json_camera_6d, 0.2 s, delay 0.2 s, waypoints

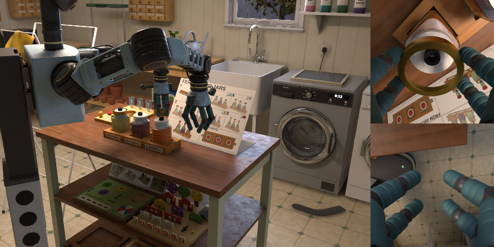R 45 11 1294, -1 94 34, 76 23 -61, 22, tips 19 -19 131, 19 19 131, -19 19 131, -19 -19 131. L -106 -57 1633, -1 94 34, -22 -33 92, 56, tips 19 35 131, 19 -37 131, -19 -38 131, -19 35 131. Base. Camera 678, 1 -94 -34
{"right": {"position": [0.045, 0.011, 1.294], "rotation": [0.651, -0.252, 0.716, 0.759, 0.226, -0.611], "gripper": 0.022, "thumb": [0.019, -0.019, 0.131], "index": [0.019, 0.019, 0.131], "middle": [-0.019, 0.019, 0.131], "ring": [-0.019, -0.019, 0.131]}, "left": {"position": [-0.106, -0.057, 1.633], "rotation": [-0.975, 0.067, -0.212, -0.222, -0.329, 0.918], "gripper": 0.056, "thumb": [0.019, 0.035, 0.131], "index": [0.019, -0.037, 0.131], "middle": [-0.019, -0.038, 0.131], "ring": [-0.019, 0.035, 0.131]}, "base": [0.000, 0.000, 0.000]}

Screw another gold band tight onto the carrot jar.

{"right": {"position": [0.045, 0.011, 1.294], "rotation": [0.649, -0.263, 0.714, 0.761, 0.225, -0.608], "gripper": 0.022, "thumb": [0.019, -0.020, 0.131], "index": [0.019, 0.019, 0.131], "middle": [-0.019, 0.019, 0.131], "ring": [-0.019, -0.019, 0.131]}, "left": {"position": [-0.107, -0.034, 1.643], "rotation": [-0.977, 0.060, -0.206, -0.214, -0.330, 0.919], "gripper": 0.041, "thumb": [0.019, 0.027, 0.130], "index": [0.019, -0.024, 0.129], "middle": [-0.019, -0.024, 0.129], "ring": [-0.019, 0.021, 0.129]}, "base": [0.000, -0.001, -0.001]}
